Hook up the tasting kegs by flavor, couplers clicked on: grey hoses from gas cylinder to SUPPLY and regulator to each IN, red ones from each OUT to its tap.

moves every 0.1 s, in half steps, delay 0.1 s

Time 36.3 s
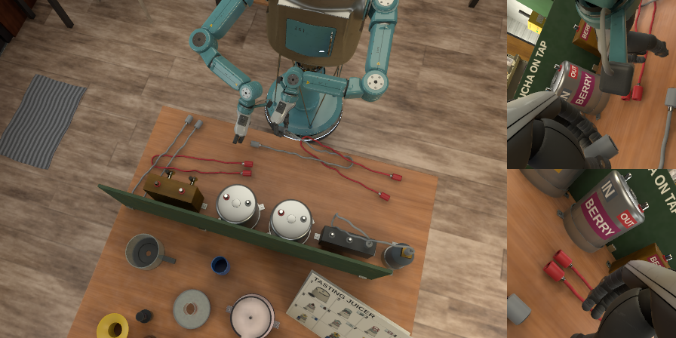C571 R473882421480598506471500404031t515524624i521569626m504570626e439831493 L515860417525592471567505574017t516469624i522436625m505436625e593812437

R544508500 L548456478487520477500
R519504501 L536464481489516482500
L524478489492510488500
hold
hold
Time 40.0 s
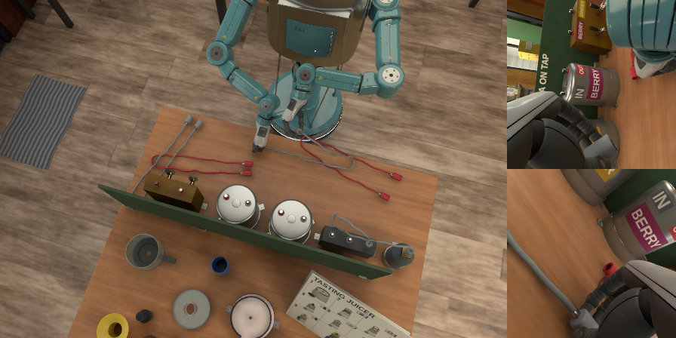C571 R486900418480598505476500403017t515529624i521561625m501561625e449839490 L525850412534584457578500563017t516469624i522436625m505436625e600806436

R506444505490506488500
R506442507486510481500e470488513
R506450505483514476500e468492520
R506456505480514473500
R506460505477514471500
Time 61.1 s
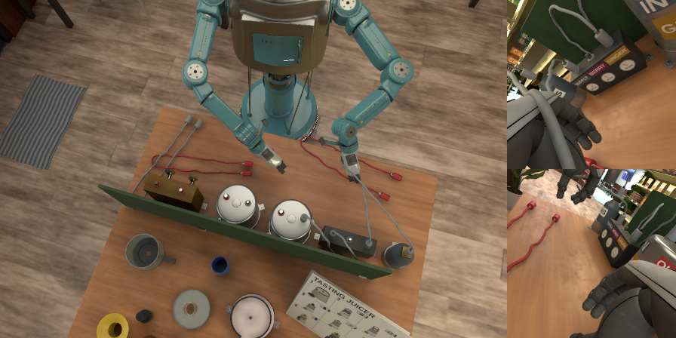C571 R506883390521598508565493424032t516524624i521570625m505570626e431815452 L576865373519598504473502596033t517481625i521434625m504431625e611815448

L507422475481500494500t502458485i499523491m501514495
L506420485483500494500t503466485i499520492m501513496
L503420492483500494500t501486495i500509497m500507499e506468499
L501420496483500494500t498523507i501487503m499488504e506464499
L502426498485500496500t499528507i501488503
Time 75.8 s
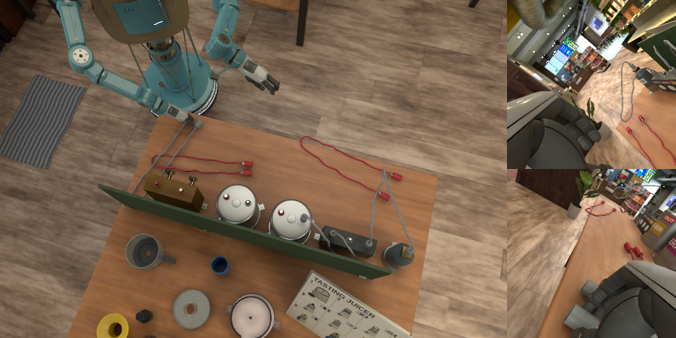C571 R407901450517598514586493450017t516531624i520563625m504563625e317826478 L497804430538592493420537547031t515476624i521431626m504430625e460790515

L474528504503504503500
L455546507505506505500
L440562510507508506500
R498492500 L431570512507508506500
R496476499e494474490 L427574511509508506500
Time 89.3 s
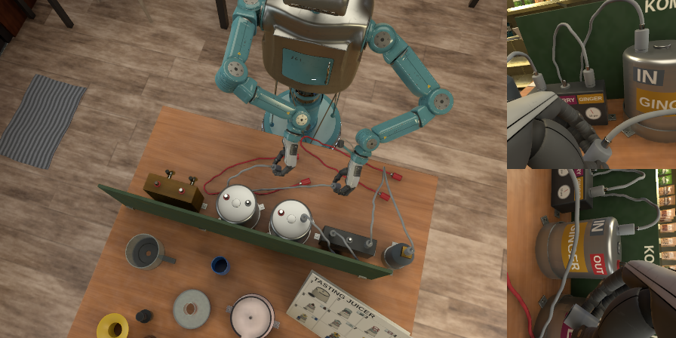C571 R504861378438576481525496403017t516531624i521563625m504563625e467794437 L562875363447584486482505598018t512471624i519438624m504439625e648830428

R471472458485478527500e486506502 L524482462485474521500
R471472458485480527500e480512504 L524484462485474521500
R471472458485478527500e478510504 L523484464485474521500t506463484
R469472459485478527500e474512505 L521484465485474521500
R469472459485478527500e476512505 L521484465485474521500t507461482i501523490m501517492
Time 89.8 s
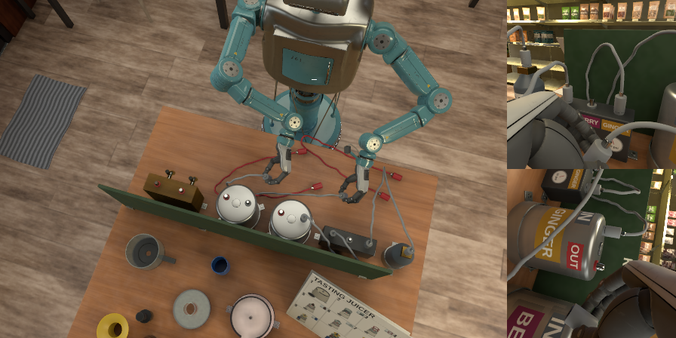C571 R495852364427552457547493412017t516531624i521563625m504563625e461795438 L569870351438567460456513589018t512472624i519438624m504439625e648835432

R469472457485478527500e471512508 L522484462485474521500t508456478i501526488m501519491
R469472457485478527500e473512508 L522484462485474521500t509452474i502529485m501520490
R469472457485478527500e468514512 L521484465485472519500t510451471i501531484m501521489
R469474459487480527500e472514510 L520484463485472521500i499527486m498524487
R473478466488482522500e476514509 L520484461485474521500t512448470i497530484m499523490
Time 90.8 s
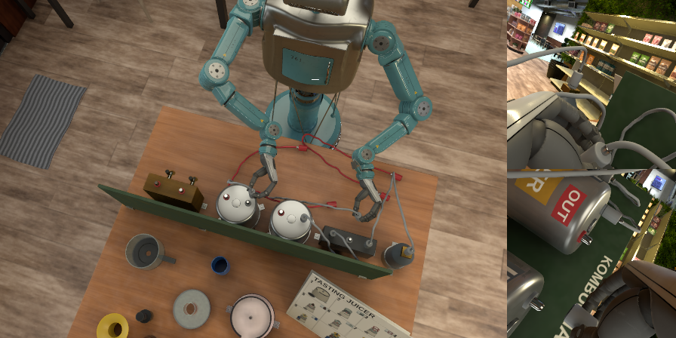C571 R484841349430519432569499428017t517530624i520563625m501561624e451801442 L580860329449529419417508555015t503471623i522444624m505437627e634851432

L507496488496490507500e477522507
Le490508503
Lm500527487
Rt503547472i499466482
hold
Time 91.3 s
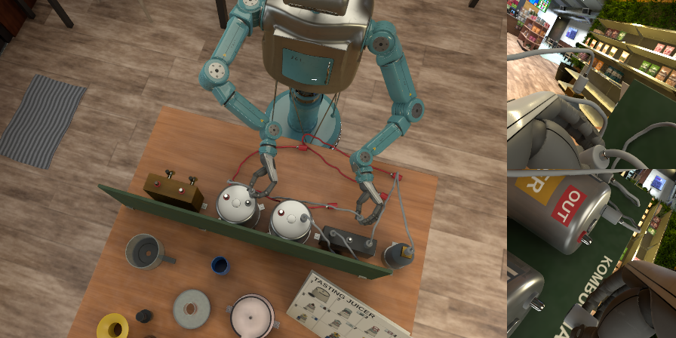C571 R484841349429519432569498428017t517530624i520563625m501561624e451801442 L581860328452526416414507551014t500470622i522446624m504437627e631853433

hold
Lt521449473i498526485m501527487
Lt520455479i498522488m501525489
Rt502547472 Lt519460484i498518491m501522491
Lt518464488i499516493m501521492
Lt517467489i497514494m500520492
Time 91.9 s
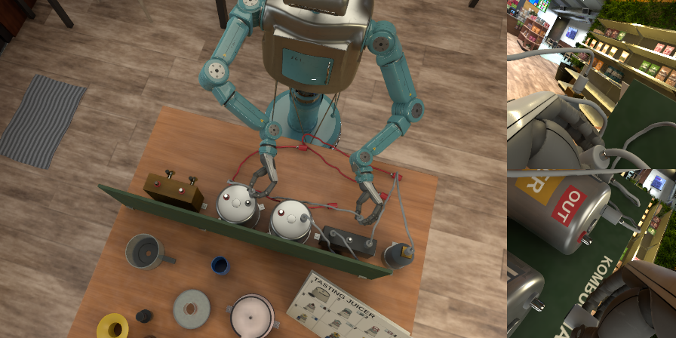C571 R484841349429519432569498428017t516530624i520563625m501561624e451801442 L581860328452526416414507551014t501471623i524446624m507437628e631853433

Lt515468490i496512494m497520492
Lt515469490i497513494
Lt515469491m500518493
Lt514469491i499512495
Lt513469491
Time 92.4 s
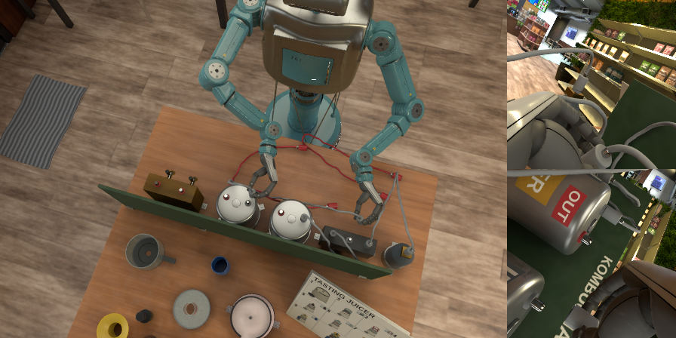C571 R484841349429519432569498428017t515530624i520563625m501561625e451801442 L581860328452526416414507551017t504474624i520444625m503439628e631853433

hold
L498498494501500504500
L486498473509498510500t511469491i498511495
R496502495502500501500 L475500449518496518500m500515493
R482510480506500498500 L468508434523496522500
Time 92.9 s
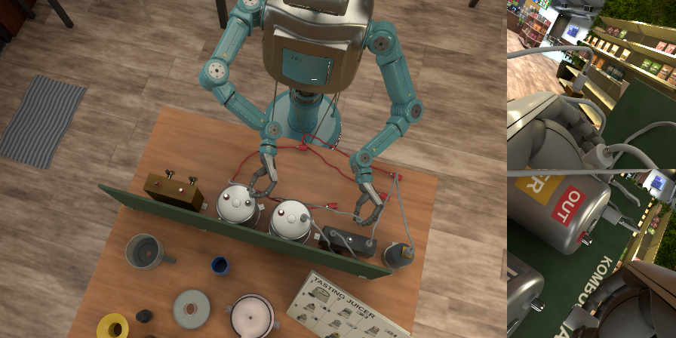C571 R484841349429519432569499428017t515530624i520563625m501562625e451801442 L579859324452528417414501550017t506474625i521444625m504439628e626853429

R471518471510500497500 L469516436523496522500t511470491m501515494
R477524478508500498500 L476520455515498514500
R490526488504500499500 L487522477e477492484
R499522496502498499500t503547473m504481491 L496520493
R500518500 L499518498
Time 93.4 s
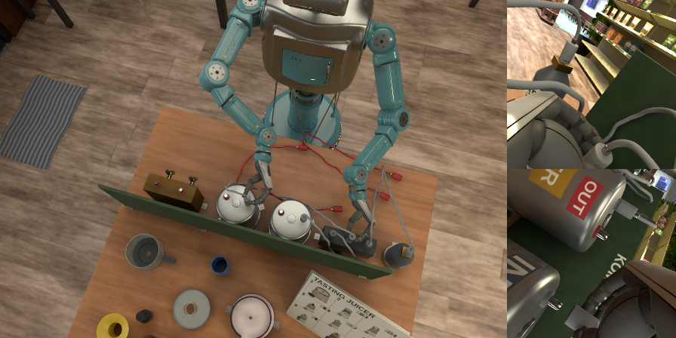C571 R479847344430524433569501428017t514530624i521563625m501562625e451804442 L573864312450532420414484548018t507474625i521443625m505439628e615851422

R498516501 L500516500
R500514500 L500514500
L501510502
R498506501t510546474i498468483m501478489
hold
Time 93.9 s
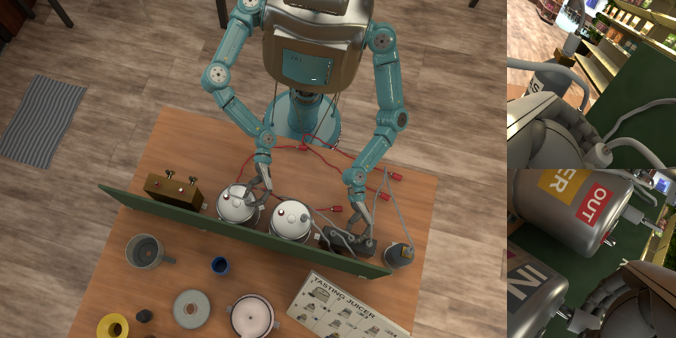C571 R480849344430524432570501428017t508531623i521561625m504565626e452806442 L573868312450532420414484548018t507474625i521443625m505439628e615852422

hold
Rt512546474m504477488
hold
hold
Rt512546473m498479489
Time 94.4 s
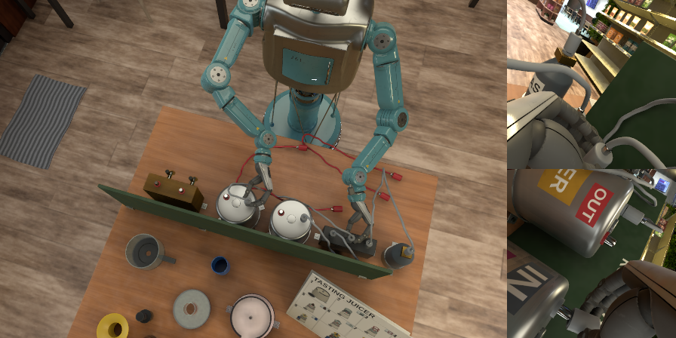C571 R480849344430524432570501429017t509531623i522561625m507564626e451806442 L573868312450532420414484548018t507474625i521443625m505439628e615851422

hold
Rt513546473i498468482
Rt514547473m503478489
hold
Rm501480490
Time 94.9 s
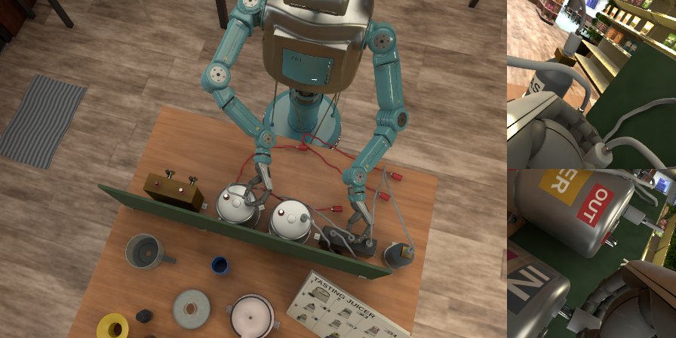C571 R479850344430524432570501428017t512530624i521562625m507563625e451806442 L573868312450532420414484548018t507474625i521443625m505439628e615851422

Rm496482491
hold
Rt511548472m500481491
hold
R498502501 L498502499499500498500t511457482i499522490m500521490
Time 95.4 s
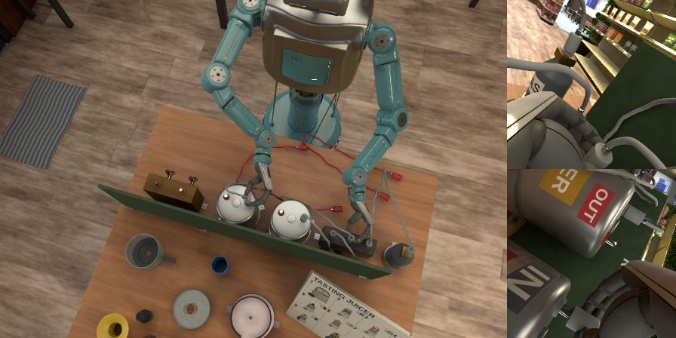C571 R479850344430524433570502428017t514530624i520562625m504562625e451806442 L573868312450532420414484548018t507474625i521443625m505439628e615852422

R496504501499502498500 L498506499498502494500t514444468i498531482m501526486
R494506502499502496500 L496510501499502490500t515443467i498532481
R494508502499500496500 L494514502499502490500m505526486
R492512500501500496500 L494516500499504490500m503527485
R490514501 L496518499501504489500
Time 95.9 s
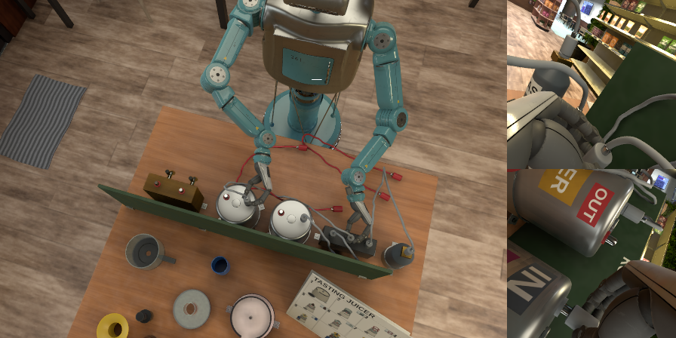C571 R479850344430525433569499428017t516530624i520563625m504562625e451807442 L572868312451533420413491549016t506473625i522444625m503439628e614852422

R488522503500502494500 L494526502500504485500
R487534504500504487500e493516504 L492538502500506479500
R483546507501504483500e490522507 L488550503499506475500
R482556509501504483500t506547471i500466483m501483491e488530510 L487560504501506475500
R481558508505504488500 L487562504505506480500
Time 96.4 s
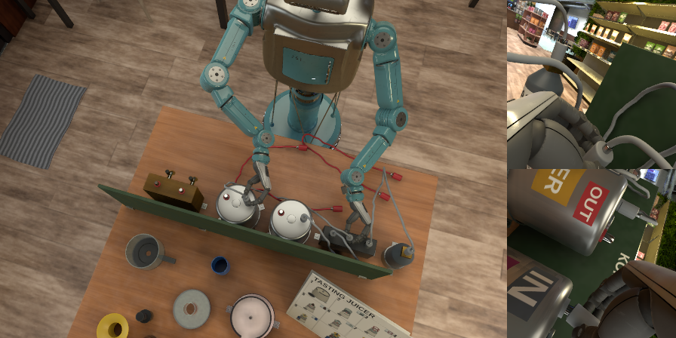C571 R478852345432529432568489427017t515533623i519566625m503564626e449809443 L572870312453537420415507553016t510472625i523442625m505439628e613851422

R483556505508502493500 L488560503
Rt510542474i500461481
Lt506448467m501528485
hold
hold
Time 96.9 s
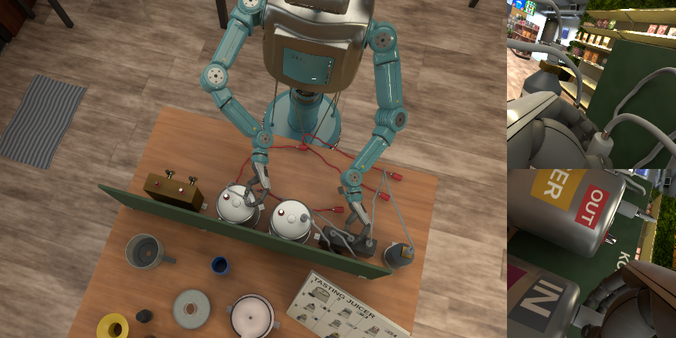C571 R478855345433531432567486427017t508538621i520569626m500570627e449811444 L572873313454540421417512554016t518468624i523437626m504438628e613852423

R487526504 L488530501
R490514503 L492518500
R494502502 L496506499
R498492501 L498496499
R499488502 L498492499
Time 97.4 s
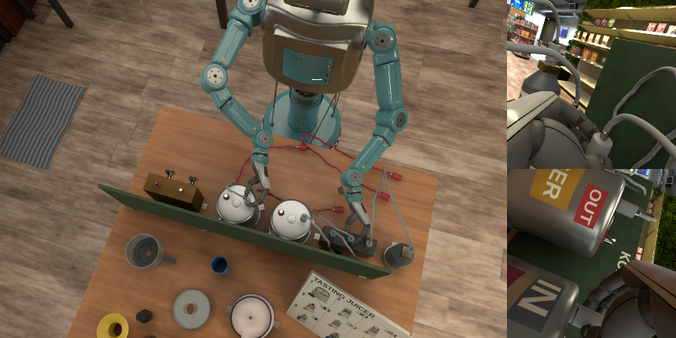C571 R478854345433533434567488427017t510537621i521568626m501570627e448810444 L572873313454542422418512555015t517468624i522437626m502438628e615852422

R499490502
hold
hold
R502496499t506531484i499472489m503483493 Lt505460481i498528488m503520491
R503496497t501510497i500491498m501495499 L498498501t501487497i499508498m501506498
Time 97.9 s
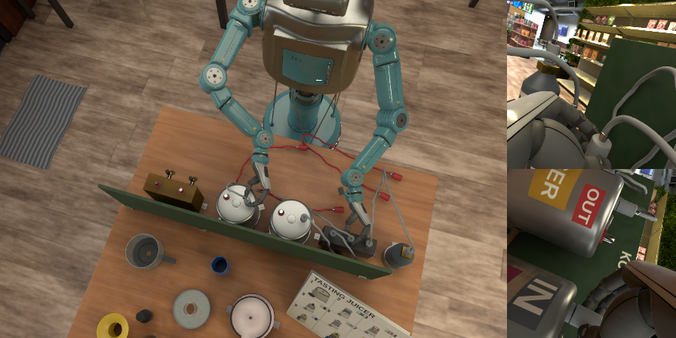C571 R478854345433534434567489426017t512536622i521568626m501568627e449809443 L572872312454543422418511555016t515468624i522437626m502438628e615851422

R503498497t500500499i500501500m499501500 Lt500501500i501500500m499500500
R506498500t500500499i499502500m499502500 L499500502i501499500m499499500
R516498512t500500499i499503500m499503500 L506498515t501501499i501499499m499498499e520500505
R529496529t500500499i500503500m500503500 L516496533499500498500t501501499i500499499m500498499
R544494556t500494500i500505499m500504499e499490498 L528496554501504496500t500505499i500497499m500495498
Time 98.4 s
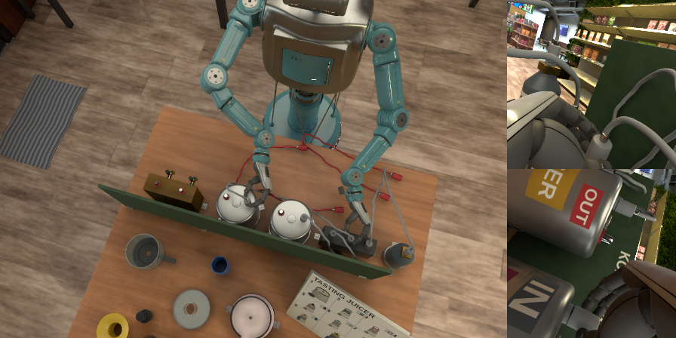C571 R480853346433534434566488426023t512533622i521570626m501571627e449809443 L573872314454542422417511555022t515471624i522433627m502435629e619852424

R551492575501504496500t501492502i500501500m502500499e498490501 L533494563503510491500t500507500i500493499m501492498
R545500568504510484500t502493502i500498499m502498499e502502499 L528494554505516482500t500505500i500496499m502495498
R535510548507516473500t502496502m502497499e508512498 L516494539507522475500t500502501i500499500m502499499
R530516533507520469500t502498501 L509492531508524471500i499502500m501502499
R533518528509520466500 L504486528508526471500t500499500
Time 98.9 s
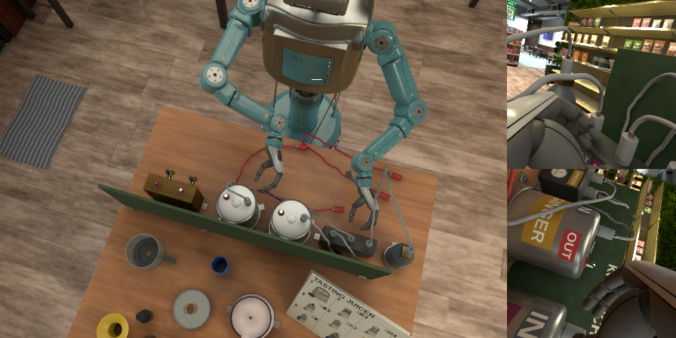C571 R491853361433542439560483422031t514525624i521570625m503571626e449809443 L579870327452551429426519564033t515477624i522429625m504428626e633849430

R537522527509520466500 L500482527509526472500
R536522523507520467500 L497478526509526472500
R535524521507520467500 L497478524508526471500
R533524521509520466500 L495478524510526470500
R535524521509518466500 L495474524511524472500
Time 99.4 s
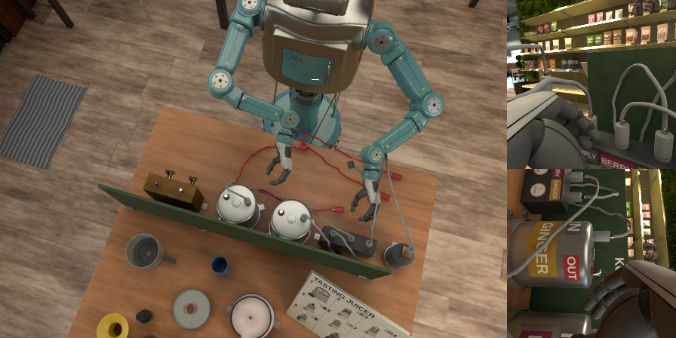C571 R502860369441569457535473410031t515524624i521570625m504570625e456818442 L579866336454571447453531582031t515476624i521430625m504430625e645836429

R533524521507518469500e520524498 L494474523509524472500
R533526521507520469500e520522498 L492476523508526471500
R533526520507520467500 L490474524508526471500
R535526519507518467500 L490474524509526472500
R533526521507518467500 L490474522509526472500
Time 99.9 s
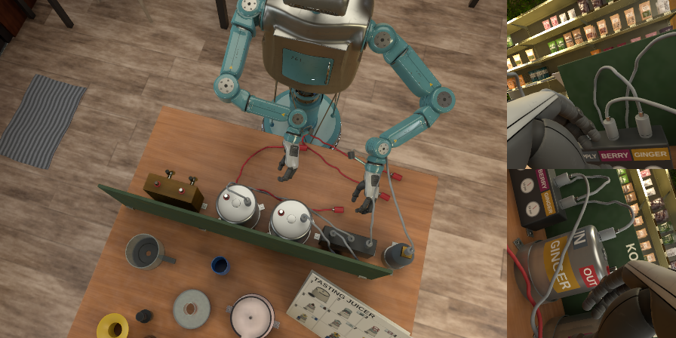C571 R511867375459587472510473404031t515524624i521570625m504570625e462825442 L577860343464586463482533593031t515476624i521430625m504430625e649826427

R533526521509520466500 L490474522508524471500
R533526520509520466500 L490474522508524471500
R533526520507518467500 L490474522508526471500
R533528520507518467500 L490474522508526471500
R533528520507520467500 L488474522509526472500
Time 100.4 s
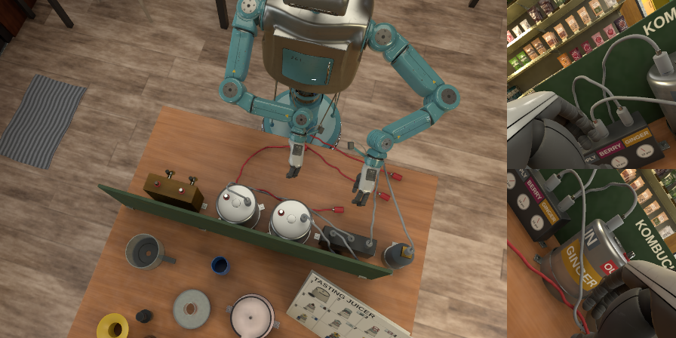C571 R521875381485597483485481403031t515524624i521570625m504570625e466834444 L575853349482595476512527596031t515476624i521430625m504430625e649819424

R533528520507520467500e514528511 L488476522509524472500
R533528520507518469500 L490476522508524471500e486476481
R530528518507518469500 L488476522508526471500e484474480
R525524515507516473500 L488476522511526472500
R520518513505512480500 L488478522509524472500
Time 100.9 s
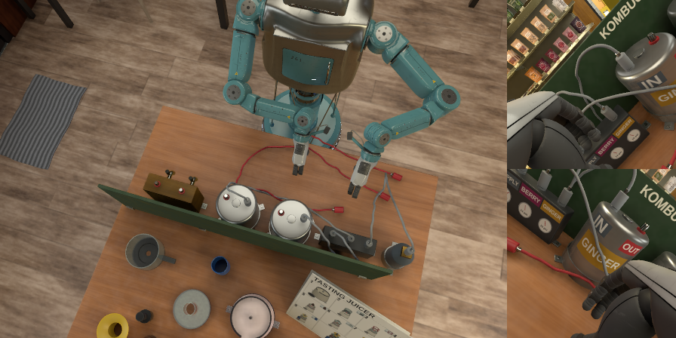C571 R531882387512599491464495407031t515524624i521570625m504570625e469842448 L573846356503599485540512591031t515476624i521430625m504430625e644813418

R512510507503506489500 L491480517508520477500
L494484514505514482500
L496492507504508491500
hold
L500500500500500500500
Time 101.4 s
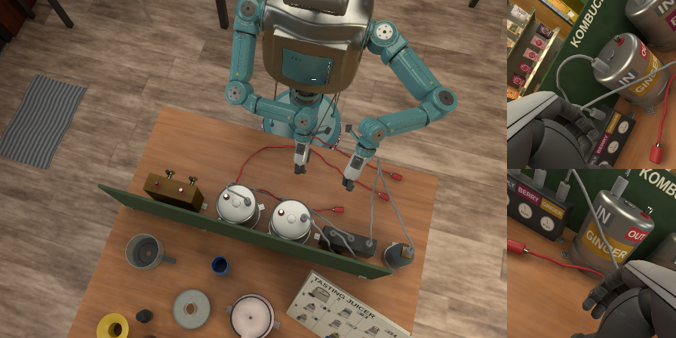C571 R533884388519598492460500408031t515524624i521570625m504570625e469844449 L571842360517598489553500585031t515476624i521430625m504430625e641811415

hold
hold
hold
hold
hold
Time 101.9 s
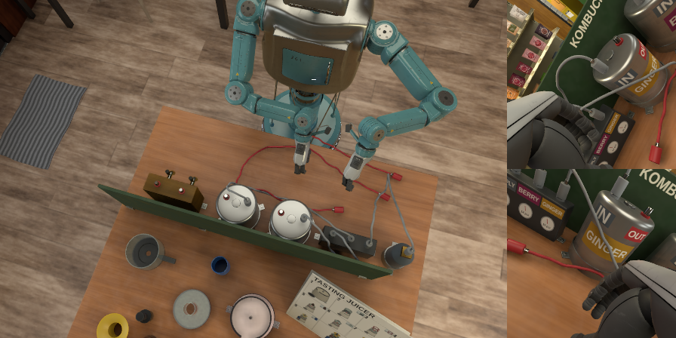C571 R533884388518598492461500408031t515524624i521570625m504570625e469844449 L571842360517598489553500585031t515476624i521430625m504430625e641811415

hold
hold
hold
hold
hold
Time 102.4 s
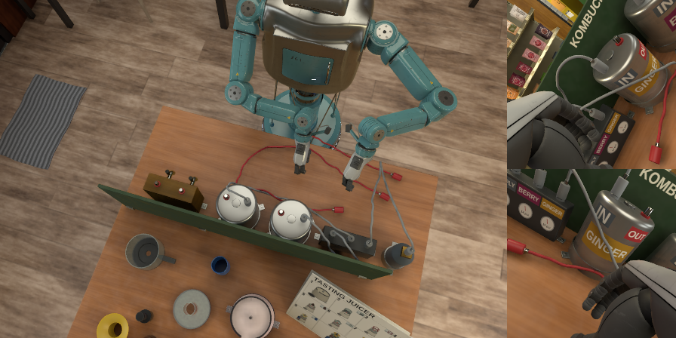C571 R533884388518598492461500408031t515524624i521570625m504570625e469844449 L571842360517598489553500585031t515476624i521430625m504430625e641811415

hold
hold
hold
hold
hold
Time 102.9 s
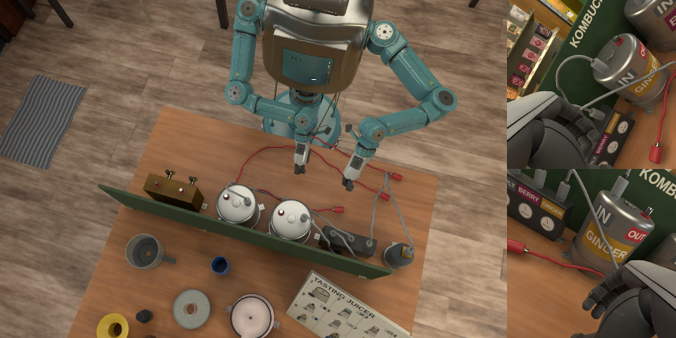C571 R533884388518598492461500408031t515524624i521570625m504570625e469844449 L571842360517598489553500585031t515476624i521430625m504430625e641811415

hold
hold
hold
hold
hold
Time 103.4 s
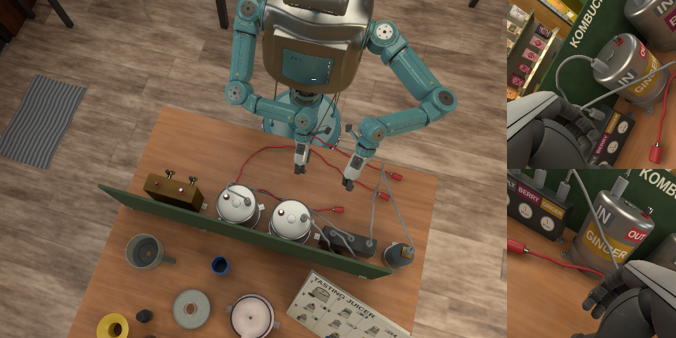C571 R533884388518598492461500408031t515524624i521570625m504570625e469844449 L571842360517598489553500585031t515476624i521430625m504430625e641811415

hold
hold
hold
hold
hold
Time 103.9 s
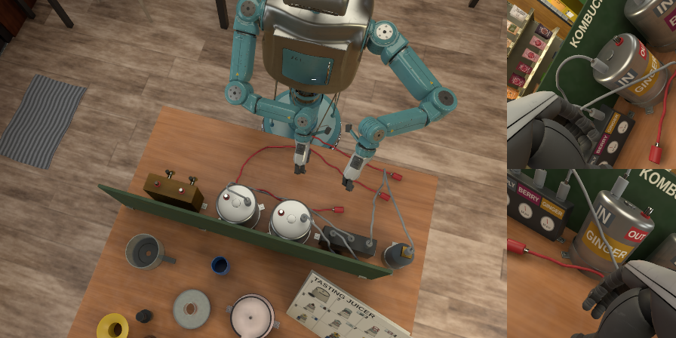C571 R533884388518598492461500408031t515524624i521570625m504570625e469844449 L571842360517598489553500585031t515476624i521430625m504430625e641811415

hold
hold
hold
hold
hold
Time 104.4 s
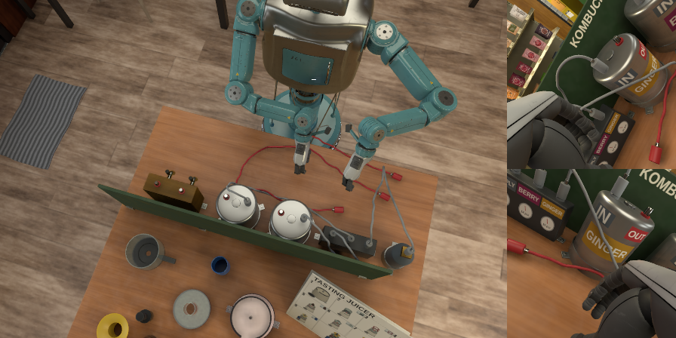C571 R533884388518598492461500408031t515524624i521570625m504570625e469844449 L571842360517598489553500585031t515476624i521430625m504430625e641811415

hold
B500502500
B498508500
B494517500
B491527500
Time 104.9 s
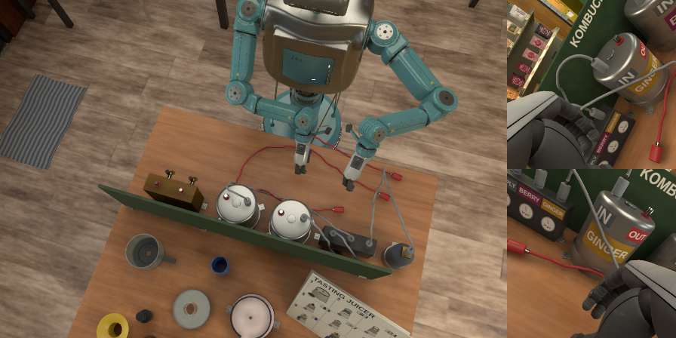C571 R535884388519598492461500408031t515524624i521570625m504570625e473844449 L573843360517598489553500585031t515476624i521430625m504430625e645811415

B488536500
B485544499
B483551499
B481556500
B480559500
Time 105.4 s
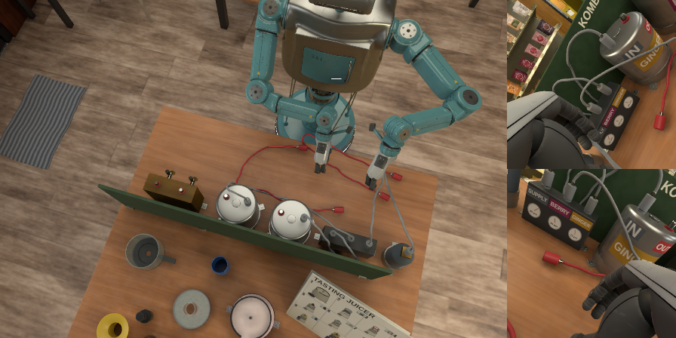C571 R556884389519598492460500408031t515524624i521570625m504570625e493844450 L594842361517598489553500585031t515476624i521430625m504430625e664811416

B479562500
B479562500
B479561499
B480559499
B482555500
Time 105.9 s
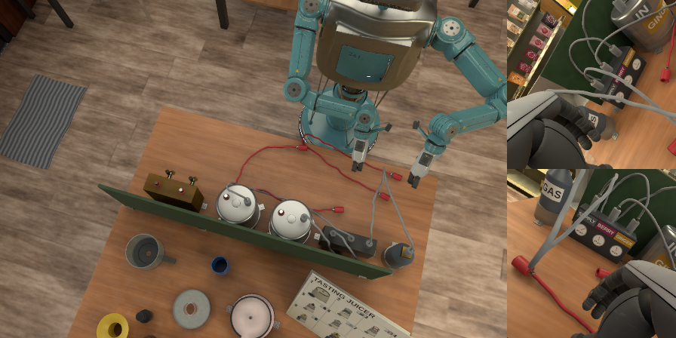C571 R593884390518598492460500408031t515524624i521570625m504570625e529844451 L631843362517598489553500585031t515476624i521430625m504430625e700811418

B484549500
B486542500
B489534500
B492525500
B495515500
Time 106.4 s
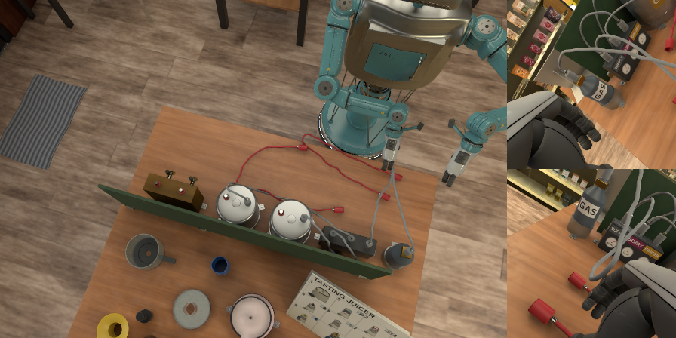C571 R621884391518598492460500408031t515524624i521570625m504570625e559844452 L659842363517598489553500585031t515476624i521430625m504430625e730811418

hold
hold
hold
hold
hold
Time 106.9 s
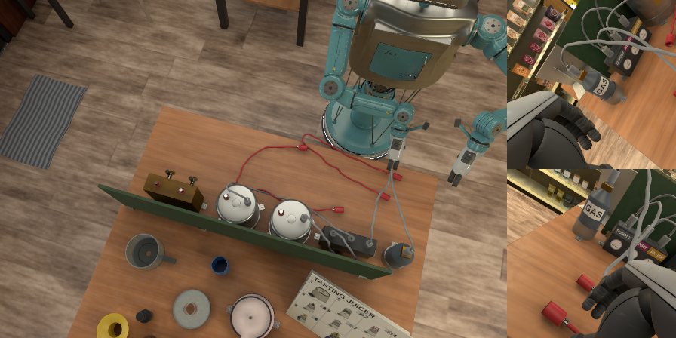C571 R623884391518598492460500408031t515524624i521570625m504570625e560844452 L661843363517598489553500585031t515476624i521430625m504430625e731811418

hold
hold
R508506483500502500500
R517514466500506500500
R521522458500508500500e539482482
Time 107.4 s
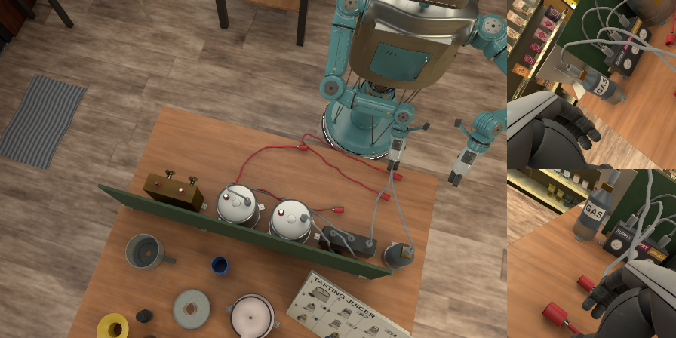C571 R625885389518598492459500409031t515524624i521570625m504570625e563843452 L661842363517598489553500585031t515476624i521430625m504430625e731811418

R522532460499506498500e535470477
R513542473499506498500e525478484
R505550488e518500499
R501548498e514514506
R500540500e511514507
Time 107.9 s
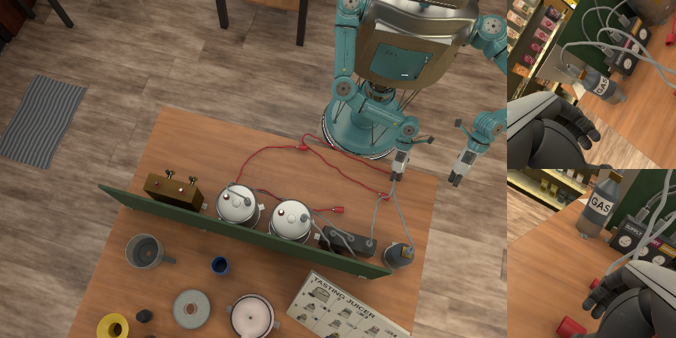C571 R628895382518598491455500411031t515524624i521570625m504570625e570840449 L662842363517598489553500585031t515476624i521430625m504430625e731811418

R500530500
R500522500
R500512500
R500504500
hold
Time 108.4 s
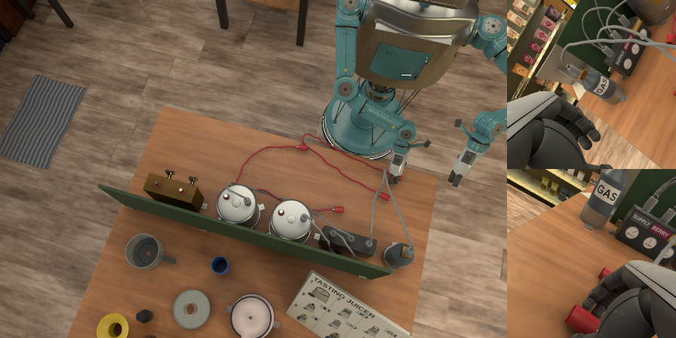C571 R628901382519598491455500411031t515524624i521570625m504570625e571842450 L662842363517598489553500585031t515476624i521430625m504430625e731811418

hold
hold
hold
hold
hold
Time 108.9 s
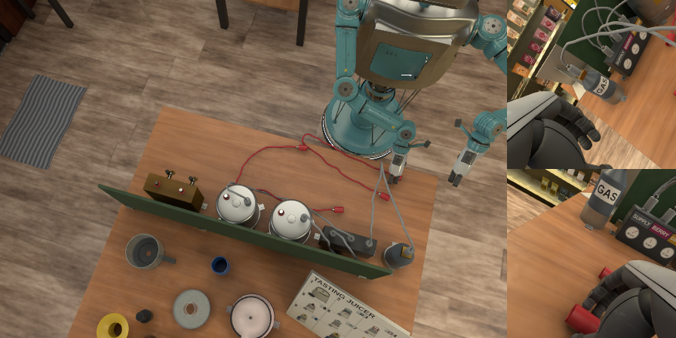C571 R628902382519598491455500411031t515524624i521570625m504570625e571842450 L662842363517598489553500585031t515476624i521430625m504430625e731811418

hold
hold
hold
hold
hold
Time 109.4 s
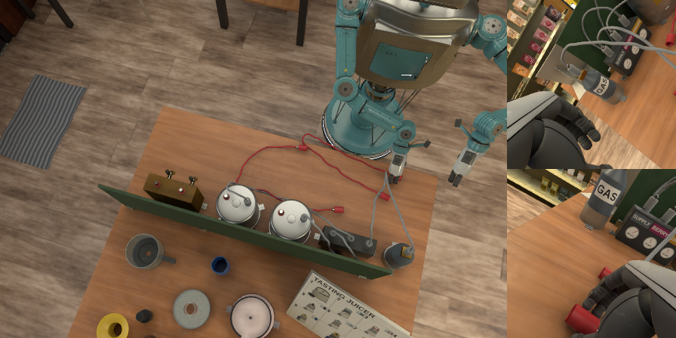C571 R628901382519598491455500411031t515524624i521570625m504570625e571842450 L662842363517598489553500585031t515476624i521430625m504430625e731811418

hold
hold
hold
hold
hold
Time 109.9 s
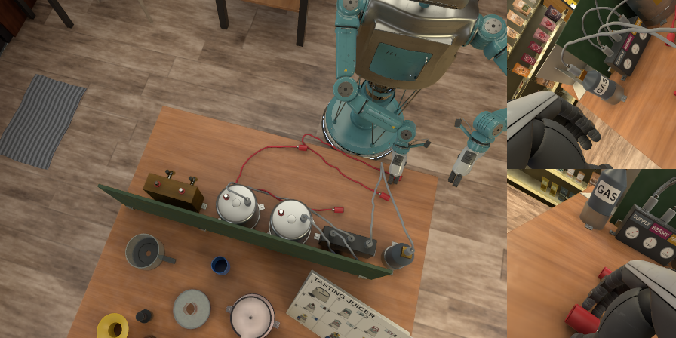C571 R628901382519598491455500411031t515524624i521570625m504570625e571842450 L662842363517598489553500585031t515476624i521430625m504430625e731811418

hold
Rt500501500i500499500m500498500
Rt500505500i500496500m500495500
Rm500495500
Rt500504500i500496500m500495500
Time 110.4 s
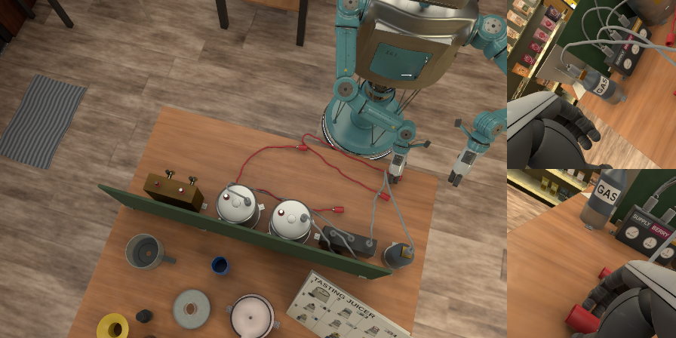C571 R628901382519598491455500411026t515527624i521568625m504567625e571842450 L662842363517598489553500585031t515476624i521430625m504430625e731811418

Rt500504500i500496500m500495500
Rt500499500i500496500m501500500
Rt502515496i500492498m501495498
Rt504535485i499480492m501488494
Rt507549472i499470485m500482492
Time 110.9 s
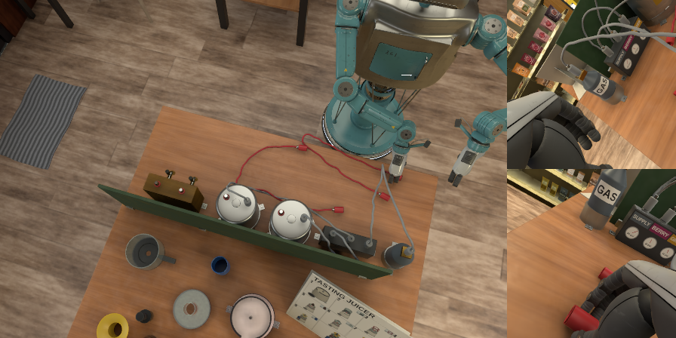C571 R628901382519598491455500411020t515529624i521564625m504564625e571842450 L662842363517598489553500585031t515476624i521430625m504430625e731811418

Rt507548471i498469484m500482491
Rt507548471i499468483m501481491
hold
hold
hold
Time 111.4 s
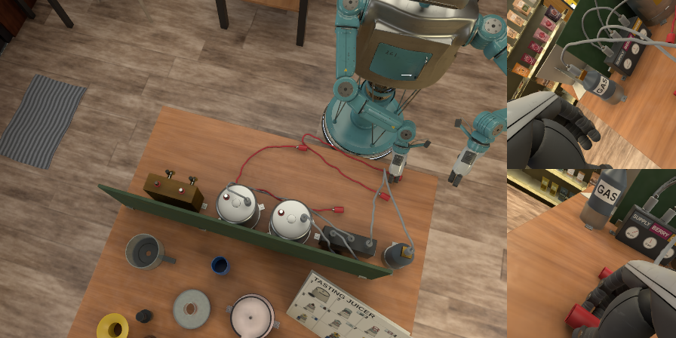C571 R628902382519598491455500411018t515531624i521563625m504563625e571842450 L662842363517598489553500585031t515476624i521430625m504430625e731811418

hold
R498488507
R494470514
R475450522499496504500
R454436528501492510500
